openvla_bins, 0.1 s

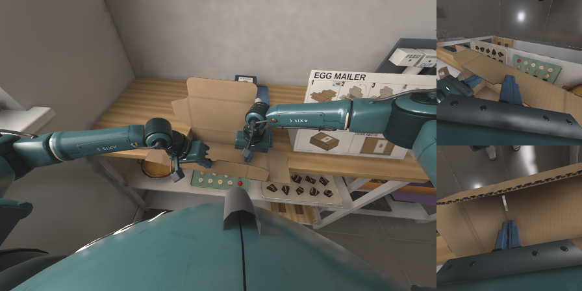R 114 49 614, 0 65 76, -99 -13 11, 2. L -37 65 539, 51 45 73, -84 11 53, 0. Base. Head 6 50. Camera 1356, 0 -64 -76

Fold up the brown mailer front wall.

128 128 128 128 128 128 0 111 133 127 122 124 126 0 128 128 128 128 128
